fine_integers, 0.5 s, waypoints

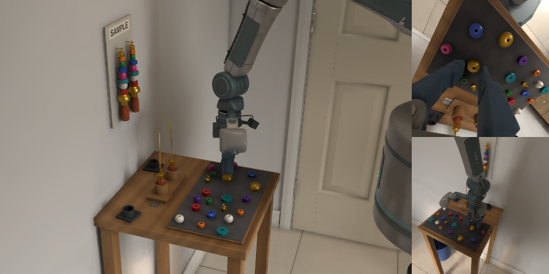R 576 49 852, -6 11 -99, -54 83 12, 33. Base. Camera -44 1178 1609, 47 -76 -45, -85 -53 1
57623,4873,85196,8863,-29812,-1833,3300,0,0,0

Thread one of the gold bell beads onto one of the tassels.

57389,5189,81928,8855,-29799,-1816,3300,-11,0,-1
